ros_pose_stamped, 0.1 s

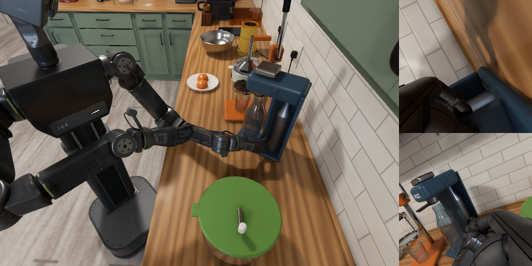R 392 223 260, -48 78 -40, 85 53 0, 81, tips 13 -10 103, 18 89 104, 3 90 105, -11 90 102, -24 88 86. L 550 535 71, -11 95 -29, -99 -12 -1, 5, tips 14 -29 104, 18 -47 106, 5 -47 105, -10 -47 102, -22 -48 91. Camera 840 -68 764, -52 46 -72, 66 75 -1
right_pose: {position: {x: 0.3922, y: 0.2230, z: 0.2597}, orientation: {x: -0.406, y: -0.733, z: -0.265, w: 0.477}}
right_gripper: {position: 0.0806}
right_thumb: {thumb_x: 0.0126, thumb_y: -0.0104, thumb_z: 0.1033}
right_index: {index_x: 0.0177, index_y: 0.0891, index_z: 0.1042}
right_middle: {middle_x: 0.0033, middle_y: 0.0897, middle_z: 0.1053}
right_ring: {ring_x: -0.0105, ring_y: 0.0899, ring_z: 0.1022}
right_little: {little_x: -0.0236, little_y: 0.0879, little_z: 0.0857}
left_pose: {position: {x: 0.5495, y: 0.5354, z: 0.0714}, orientation: {x: -0.605, y: 0.530, z: 0.441, w: 0.398}}
left_gripper: {position: 0.0054}
left_thumb: {thumb_x: 0.0141, thumb_y: -0.0286, thumb_z: 0.1038}
left_index: {index_x: 0.0185, index_y: -0.0465, index_z: 0.1056}
left_middle: {middle_x: 0.0051, middle_y: -0.0466, middle_z: 0.1050}
left_ring: {ring_x: -0.0099, ring_y: -0.0469, ring_z: 0.1022}
left_little: {little_x: -0.0222, little_y: -0.0482, little_z: 0.0913}

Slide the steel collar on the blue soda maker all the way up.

right_pose: {position: {x: 0.3924, y: 0.2243, z: 0.2593}, orientation: {x: -0.406, y: -0.734, z: -0.264, w: 0.477}}
right_thumb: {thumb_x: 0.0125, thumb_y: -0.0103, thumb_z: 0.1033}
right_index: {index_x: 0.0182, index_y: 0.0888, index_z: 0.1044}
right_middle: {middle_x: 0.0033, middle_y: 0.0896, middle_z: 0.1053}
left_pose: {position: {x: 0.5497, y: 0.5464, z: 0.0704}, orientation: {x: -0.605, y: 0.529, z: 0.438, w: 0.402}}
left_gripper: {position: 0.0000}
left_thumb: {thumb_x: 0.0201, thumb_y: -0.0689, thumb_z: 0.0774}
left_index: {index_x: 0.0160, index_y: -0.0238, index_z: 0.0934}
left_middle: {middle_x: 0.0041, middle_y: -0.0346, middle_z: 0.0980}
left_ring: {ring_x: -0.0097, ring_y: -0.0412, ring_z: 0.0995}
left_little: {little_x: -0.0214, little_y: -0.0451, little_z: 0.0906}
